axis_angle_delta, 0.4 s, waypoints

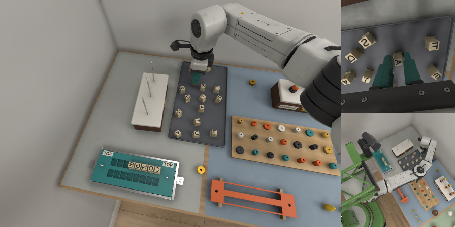R 916 187 841, 0 0 -100, 100 6 0, 24. Base. Head 11 64. Camera 503 207 1349, 43 8 -90, 19 -98 0

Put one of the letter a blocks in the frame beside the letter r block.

position: 0.0 0.0 -0.7; rotation: -0.10 0.95 0.30 0.2
base: 0.0 0.0 0.0
head: 0.2 -0.1
